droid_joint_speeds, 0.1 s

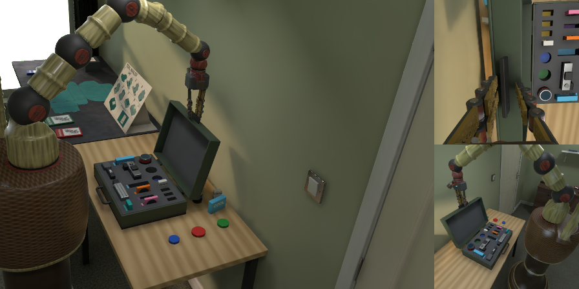R joints -8 46 -2 81 0 55 104, 737 102 374, 0 1 -100, -99 11 0, 28. Torso joints 438. Base. Camera -273 -1370 1209, 54 69 -48, 82 -57 10

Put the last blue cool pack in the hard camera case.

[0.00, -0.05, 0.01, 0.06, 0.00, -0.02, 0.00, 0.78, 0.000, 0.000, 0.000, 0.00]
